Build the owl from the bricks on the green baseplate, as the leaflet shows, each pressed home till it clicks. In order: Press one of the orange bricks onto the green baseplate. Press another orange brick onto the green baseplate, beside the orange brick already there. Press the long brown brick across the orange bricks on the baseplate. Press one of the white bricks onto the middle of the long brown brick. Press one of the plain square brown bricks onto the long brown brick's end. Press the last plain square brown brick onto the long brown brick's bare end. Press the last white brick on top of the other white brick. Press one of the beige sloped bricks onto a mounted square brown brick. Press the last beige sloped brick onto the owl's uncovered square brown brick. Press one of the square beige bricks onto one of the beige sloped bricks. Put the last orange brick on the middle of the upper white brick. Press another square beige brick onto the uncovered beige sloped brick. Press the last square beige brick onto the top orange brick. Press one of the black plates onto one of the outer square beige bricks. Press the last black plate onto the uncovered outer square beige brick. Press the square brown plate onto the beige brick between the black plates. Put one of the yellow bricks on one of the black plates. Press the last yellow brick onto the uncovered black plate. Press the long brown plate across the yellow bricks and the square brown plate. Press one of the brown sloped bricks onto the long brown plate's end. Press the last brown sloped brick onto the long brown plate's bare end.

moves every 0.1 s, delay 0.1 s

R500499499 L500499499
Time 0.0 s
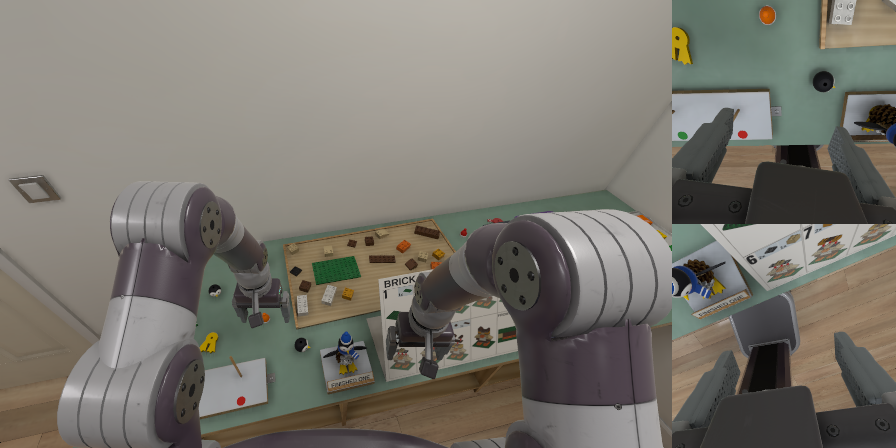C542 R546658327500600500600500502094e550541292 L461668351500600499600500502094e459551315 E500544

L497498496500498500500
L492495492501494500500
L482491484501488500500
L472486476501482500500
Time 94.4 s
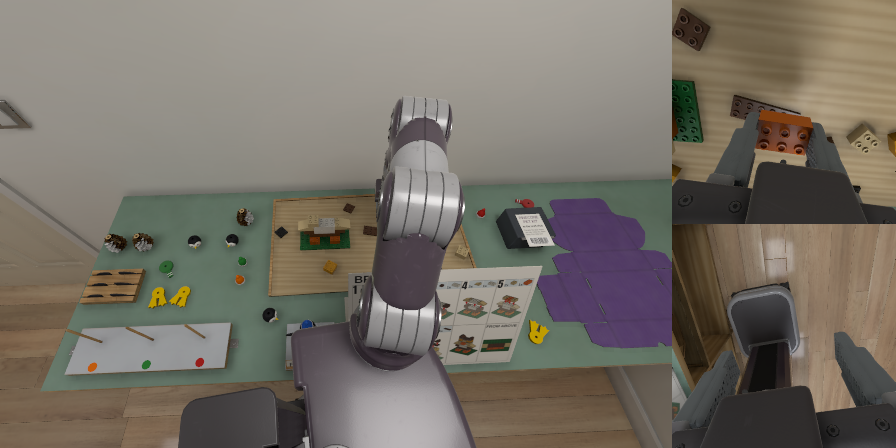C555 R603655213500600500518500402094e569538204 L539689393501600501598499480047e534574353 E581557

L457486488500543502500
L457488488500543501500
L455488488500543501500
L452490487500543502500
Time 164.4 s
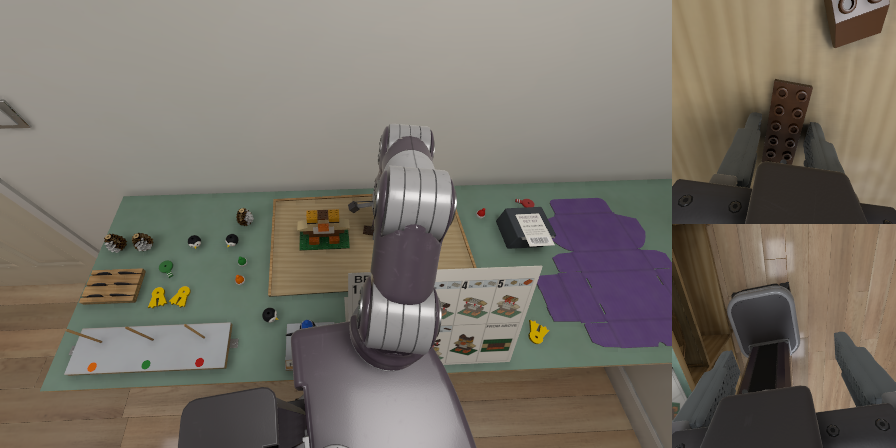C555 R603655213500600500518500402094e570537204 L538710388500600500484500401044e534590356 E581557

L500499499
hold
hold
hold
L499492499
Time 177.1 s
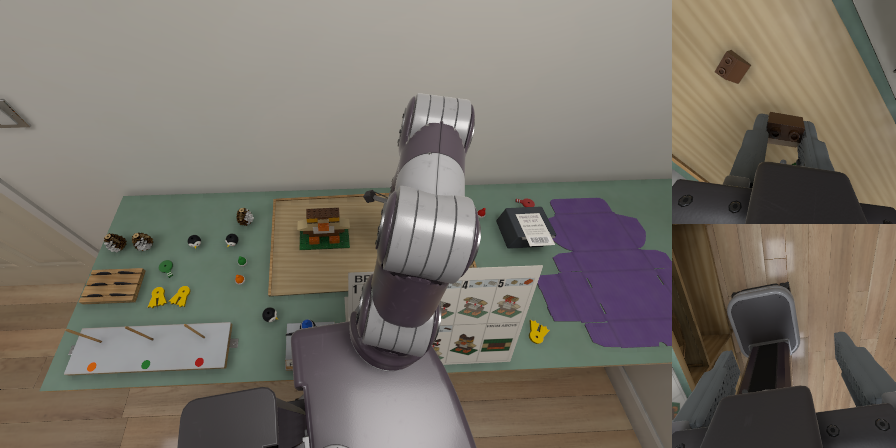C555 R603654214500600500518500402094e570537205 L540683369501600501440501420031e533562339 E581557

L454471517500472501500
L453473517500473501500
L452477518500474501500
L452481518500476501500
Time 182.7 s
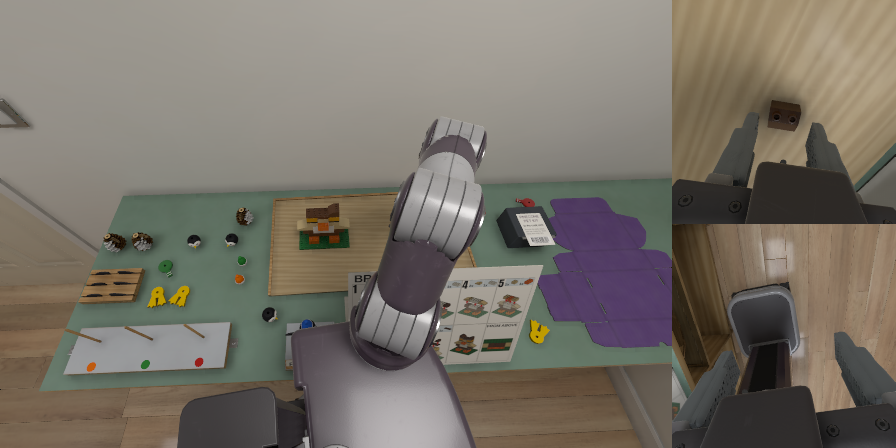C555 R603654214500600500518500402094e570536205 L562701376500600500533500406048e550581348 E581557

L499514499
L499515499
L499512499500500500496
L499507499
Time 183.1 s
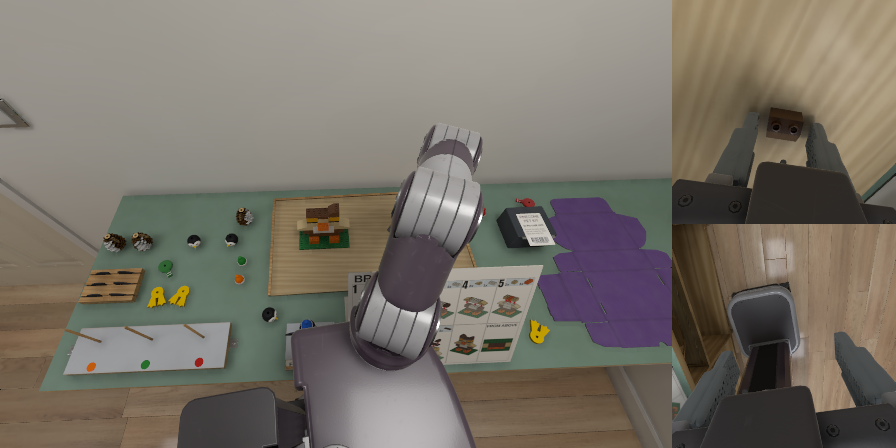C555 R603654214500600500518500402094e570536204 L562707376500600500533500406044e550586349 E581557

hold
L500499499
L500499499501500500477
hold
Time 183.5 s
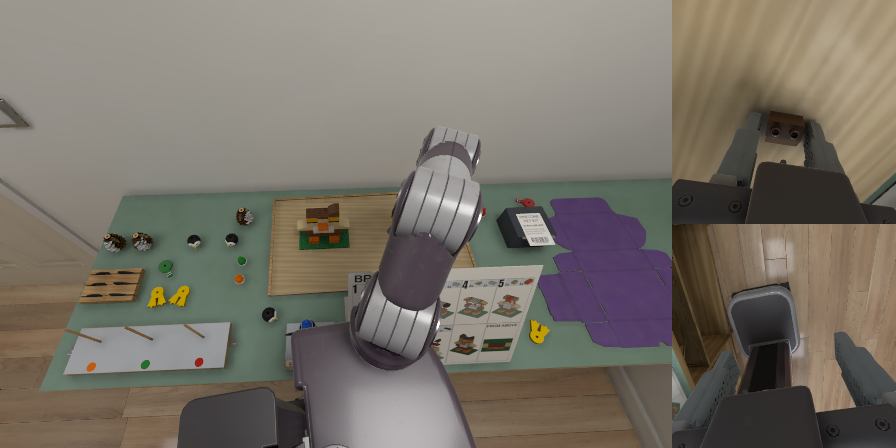C555 R603654214500600500518500402094e570536204 L562708376500600500533500406032e550587350 E581557

L500499499500500500500
hold
hold
hold
L498492500500498500500
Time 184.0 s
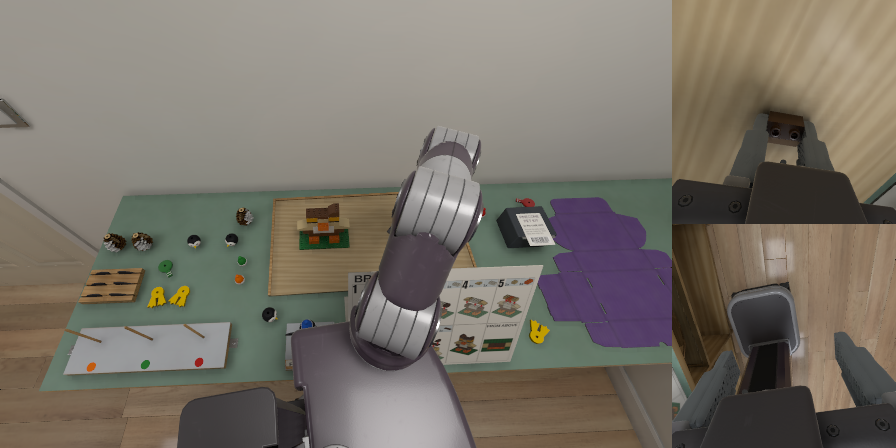C555 R603654214500600500518500402094e570536205 L562708376500600500533500406031e551587350 E581557

L496483500500494500500
L485471500500484500500
L474463501500473500500
L465460502500464500500
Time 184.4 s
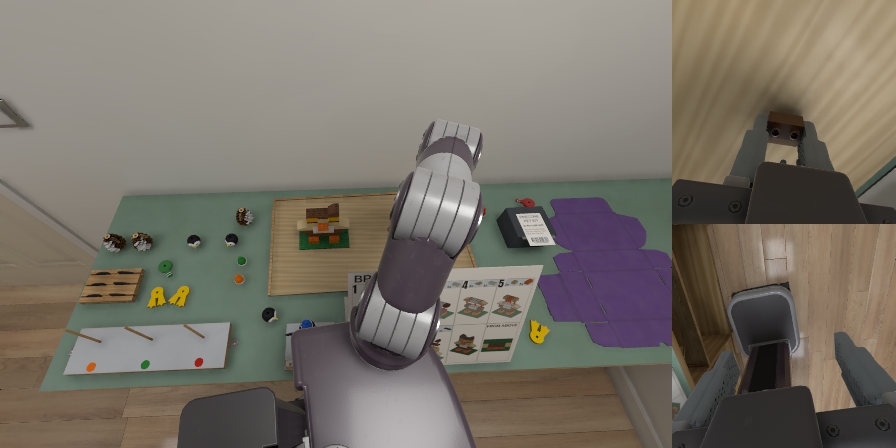C555 R603654213500600500518500402094e570536204 L559702377500600500544500410031e548581348 E581557

L460461502499458500500
L459464502499456500500
L460467502499455500500
L460469503499454500500
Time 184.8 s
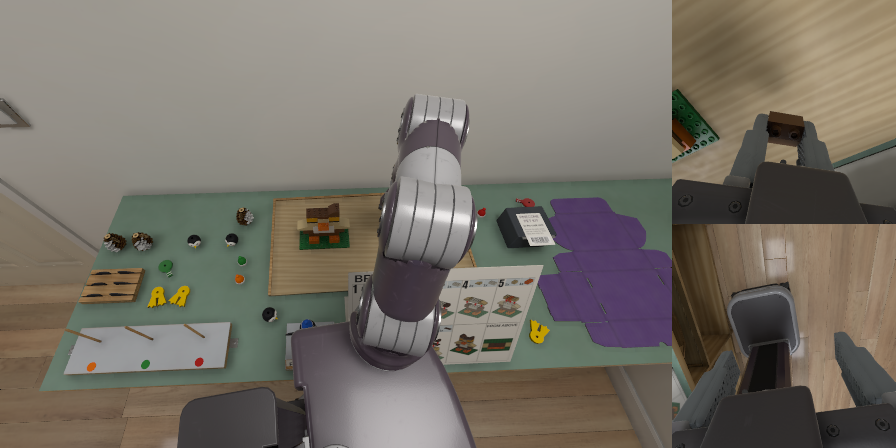C555 R603654214500600500518500402094e570536205 L544686378501600501586500449031e537567344 E581557

L460471502499454500500
L461473502499454501500
L461474503500455501500
L459476502500455500500
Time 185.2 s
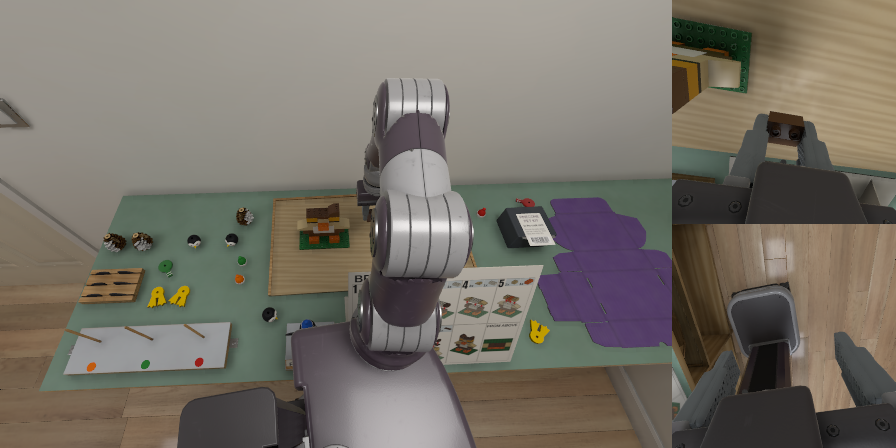C555 R603654214500600500518500402094e570536205 L526672380501600500598499522031e525557338 E581557

L458476503499455500500
L455479503499454500500
L453482503500455501500
L450488503500456501500
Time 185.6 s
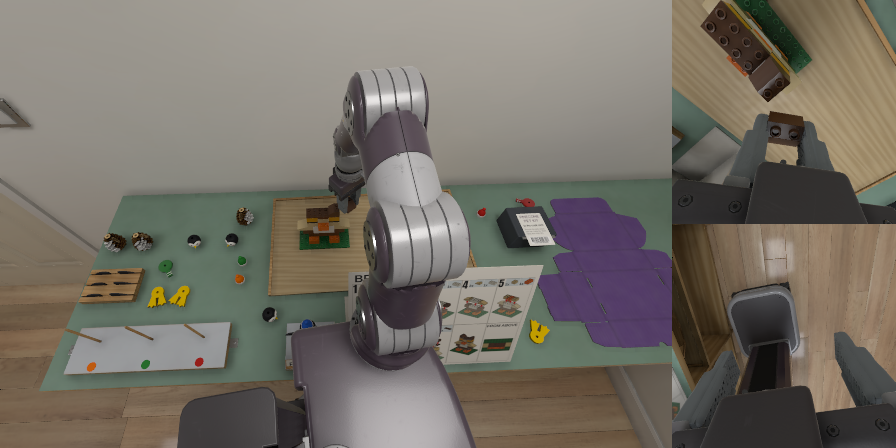C555 R603654214500600500518500402094e571536205 L508663381501600500563499578031e516553335 E581557

L450497503499458500500
L459513503500464500500
L470525502500470501500
L484525501500479501500
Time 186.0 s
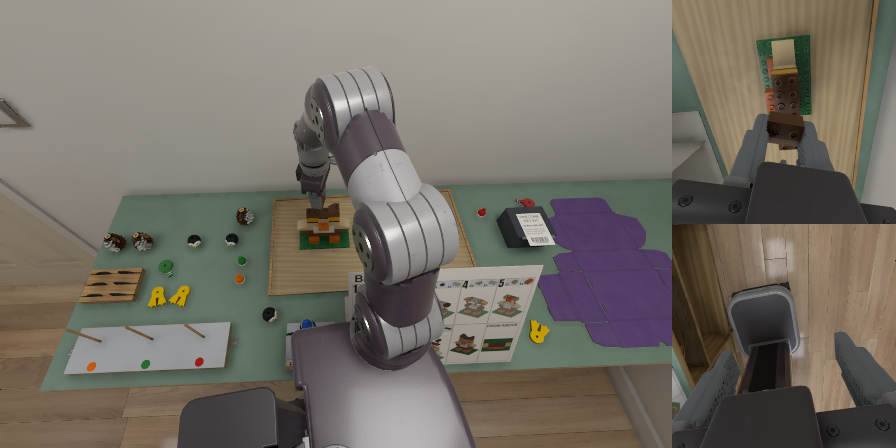C555 R603654214500600500518500402094e571536205 L491663382501600500516500599031e508556337 E581557

L494519500500487501500
L499511499501494501500
hold
hold
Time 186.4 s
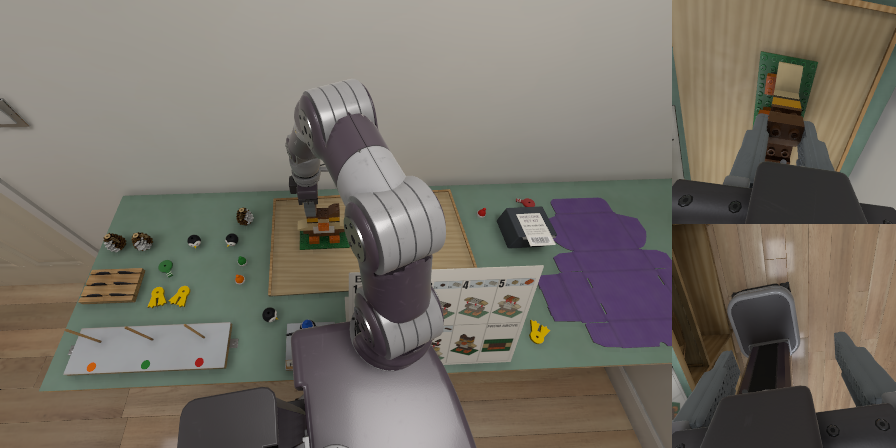C555 R603654213500600500518500402094e571536204 L487672383500600500494500600031e505562340 E581557

hold
L501504500
L502507500
L500506500
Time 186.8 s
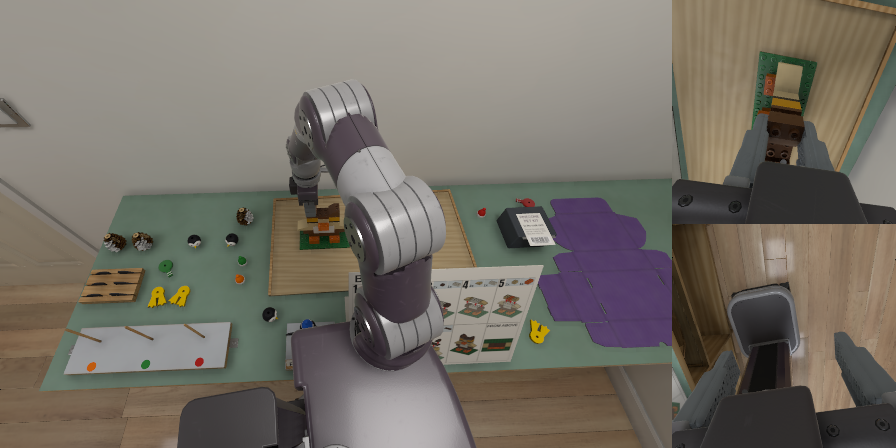C555 R603654214500600500518500402094e571536205 L487672383500600500494500600031e505562341 E581557

L498502500
L499500498
L501500497
L501500499
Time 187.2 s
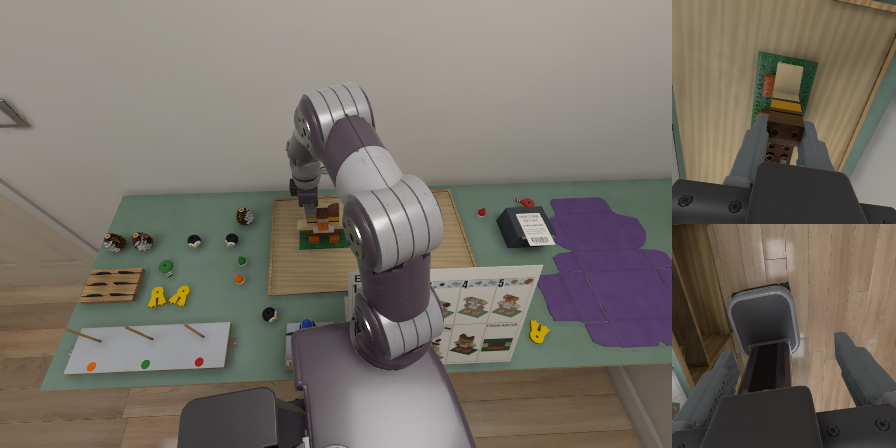C555 R603654214500600500518500402094e570536205 L487674383500600501494499600031e504563341 E581557

L500500502
L499502501
L499505499
L500508498
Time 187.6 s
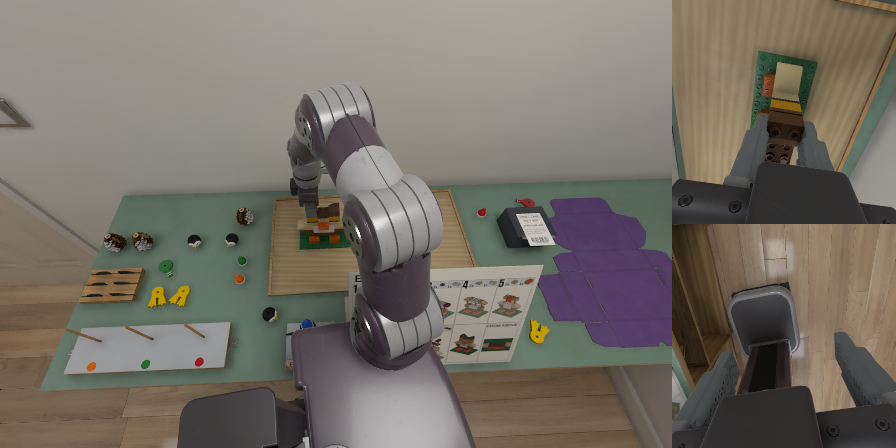C555 R603654214500600500518500402094e570536205 L487674384500600500494500600031e504564342 E581557

L500510499
hold
hold
hold
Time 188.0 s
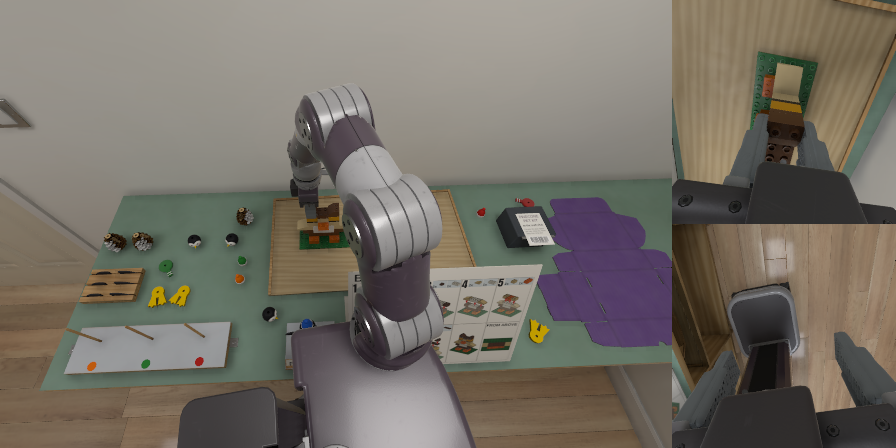C555 R603654214500600500518500402094e570537205 L486675384500600500494500600031e504564343 E581557

L500510499
L500511499
hold
hold
hold
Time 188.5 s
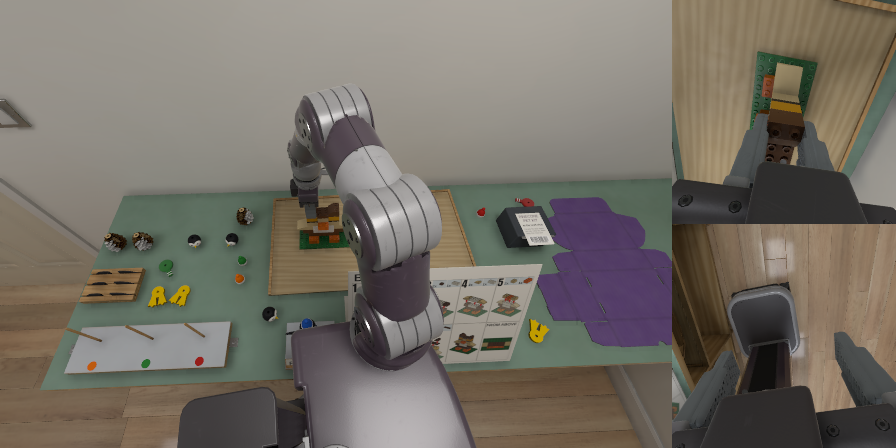C555 R603654214500600500518500402094e570537206 L486675384500600501494499600031e504564343 E581557

L500506499
L500501499500500500513
L500500499
hold
hold
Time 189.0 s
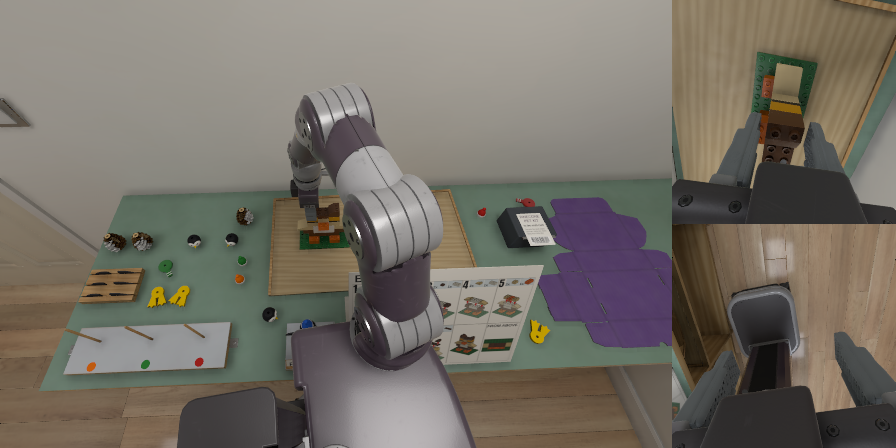C555 R603654213500600500518500402094e571536204 L487675383500600501494499600044e504564341 E581557

L501497498
L501493499
L501487498499500500500
L502478493
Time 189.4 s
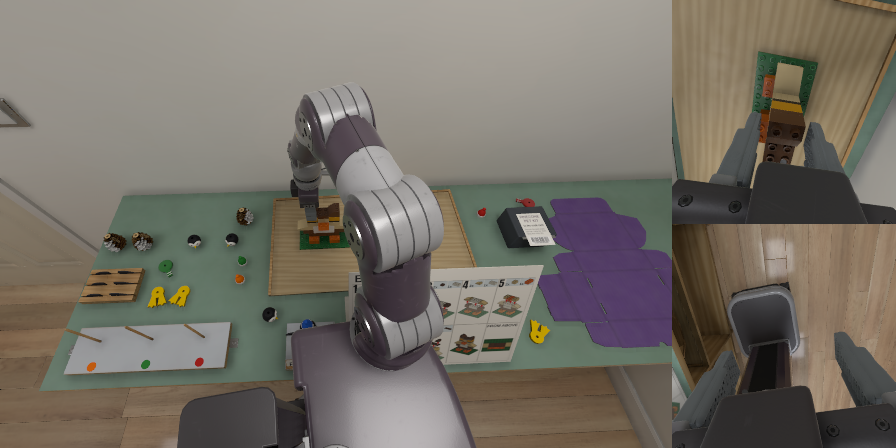C555 R603654214500600500518500402094e571536205 L487673383500600501494499600044e505562341 E581557

L505471486500500500540
Re501500500 L510469474500500500540e511476472
L514472464500500499530
L516478458
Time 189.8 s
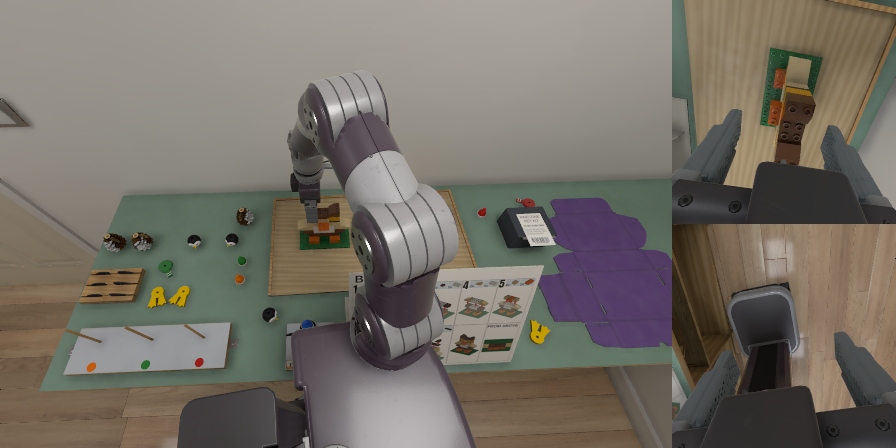C555 R604654213500600500518500402094e571536204 L490662375500600501494499600086e510552329 E581557

L517484457499500500500
L516490459
L514496462e509486477
Re499501500 L510502473e503490491
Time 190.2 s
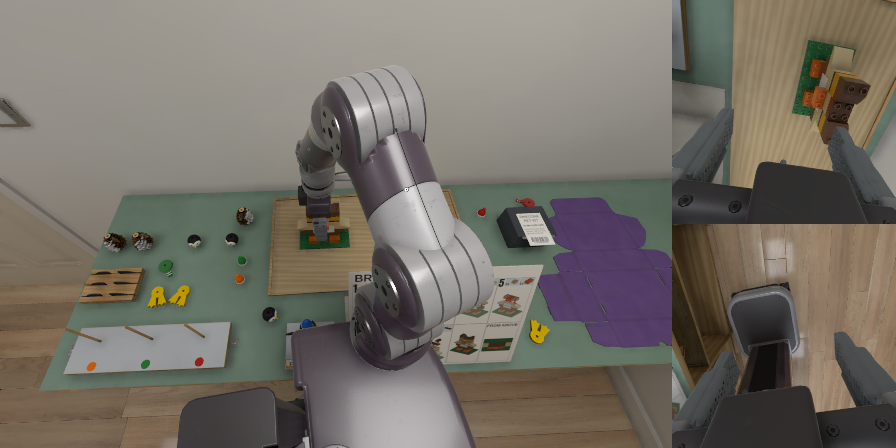C555 R603654214500600500518500402094e571536205 L496656359500600501494499600094e515544317 E581557

L506506485e499496500
L502505494e499500502
hold
hold
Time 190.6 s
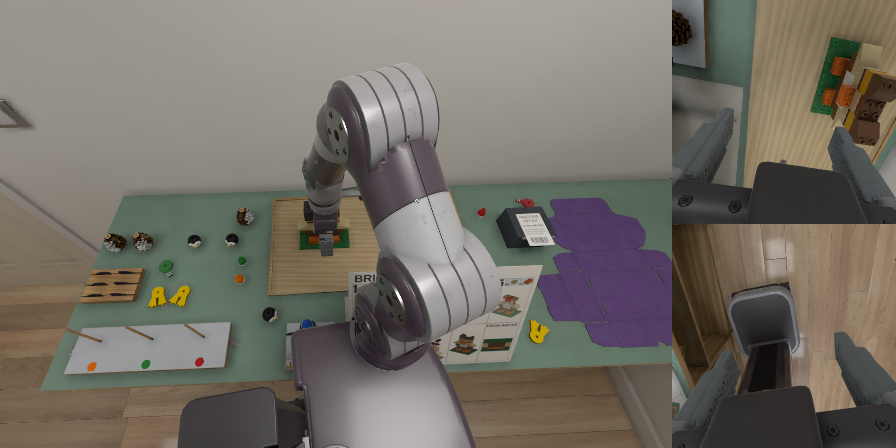C555 R603654214500600500518500402094e571537205 L499658353500600500494500600094e515543317 E581557

L501499499
hold
hold
hold
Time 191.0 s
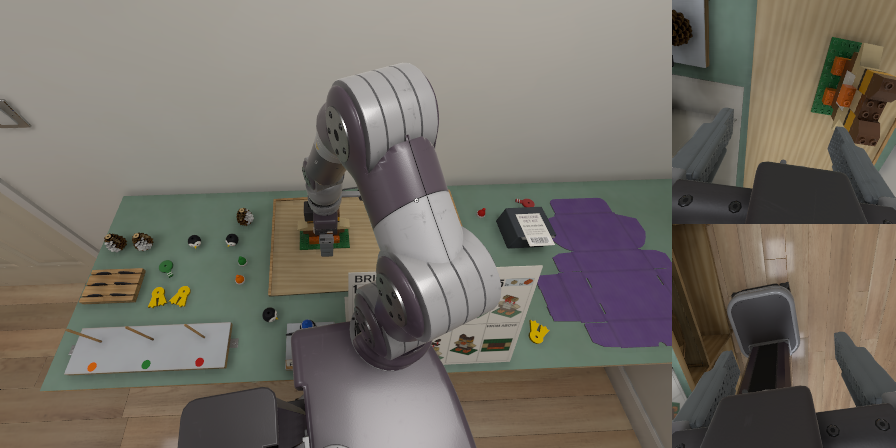C555 R603655214500600500518500402094e570537205 L499658353500600500494500600094e515543317 E581557

hold
hold
hold
hold
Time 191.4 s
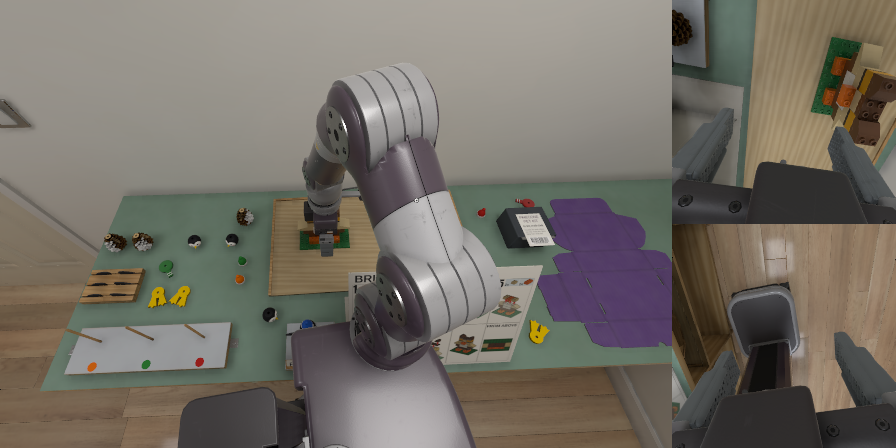C555 R603655214500600500518500402094e571537205 L499658353500600500494500600094e515543317 E581557

hold
hold
hold
hold
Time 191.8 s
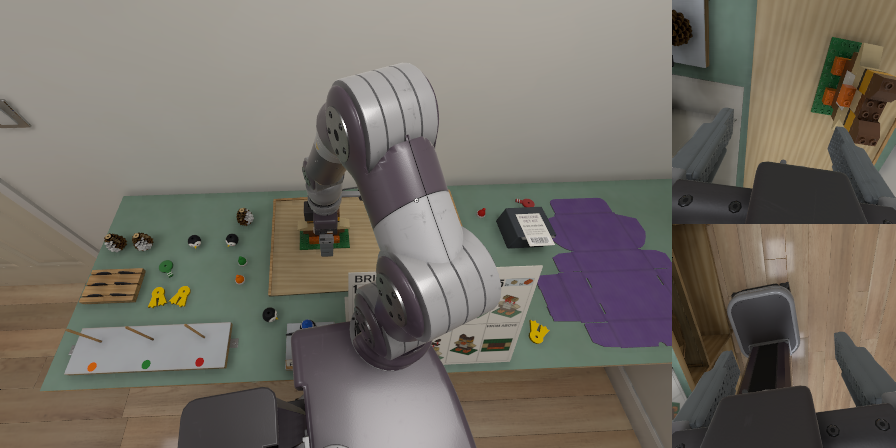C555 R603655214500600500518500402094e570537205 L499658353500600500494500600094e515543317 E581557

done
